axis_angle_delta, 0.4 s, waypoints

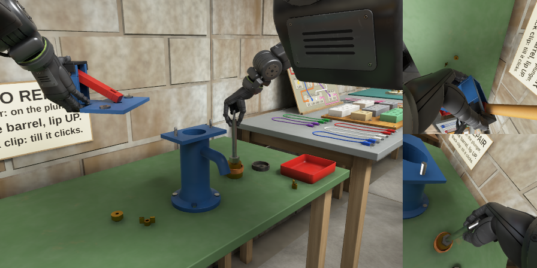R 543 -137 184, -2 -1 -100, 85 52 -2, 7, tips 11 30 104, 20 50 105, 5 47 104, -8 34 48, -18 34 43. L 517 334 347, 75 -66 -7, 11 1 99, 81, tips 13 10 103, 19 -95 102, 4 -94 105, -10 -96 100, -24 -82 89. Base. Camera -193 462 414, 81 -52 -27, -55 -84 -2

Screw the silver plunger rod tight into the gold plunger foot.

right position: 0.4 -0.1 0.0; rotation: 0.00 -0.04 -1.00 37.0; gripper: 0.0; thumb: 0.6 1.3 -0.5; index: -0.2 -0.9 -0.3; middle: 0.0 -0.4 -0.2; ring: -0.1 0.1 -0.1; little: 0.0 0.1 0.0
left position: 0.0 0.0 0.2; rotation: -0.88 0.48 0.04 1.3; gripper: 7.7; thumb: 0.3 -4.3 0.0; index: -0.3 4.7 0.4; middle: 0.1 3.2 0.0; ring: 0.0 2.3 0.5
base: 0.0 0.0 0.0
